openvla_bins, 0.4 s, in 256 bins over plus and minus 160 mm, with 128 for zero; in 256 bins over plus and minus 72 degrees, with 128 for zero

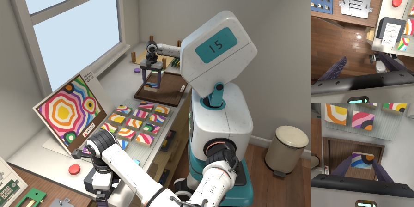R -22 -116 1572, -1 80 60, -94 -20 26, 81. L -147 312 828, -1 79 61, 7 -61 79, 128. Base. Camera 1805, 1 -79 -61

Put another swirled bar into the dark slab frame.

139 76 196 128 128 128 142 128 128 128 128 128 128 255 128 128 128
